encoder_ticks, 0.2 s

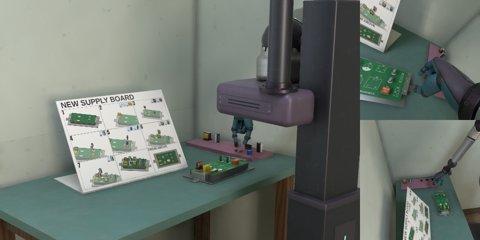R joints 78 70 37 110 -47 -5 -16, 431 -211 92, 1 18 -98, 100 0 1, 18, tips 15 24 124, 15 69 125, 7 44 74, -10 40 66, -21 39 59. Torso joints 867. Base. Camera -822 1010 513, 78 -59 -20, -60 -80 0
2938,2845,2465,3296,1517,1990,1865,18,15,24,124,15,69,125,7,44,74,-10,40,66,-21,39,59,867,0,0,2048

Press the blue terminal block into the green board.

2749,2754,2273,3334,1908,1743,1995,18,15,24,124,15,70,126,7,44,74,-10,41,65,-21,39,60,865,0,0,2048
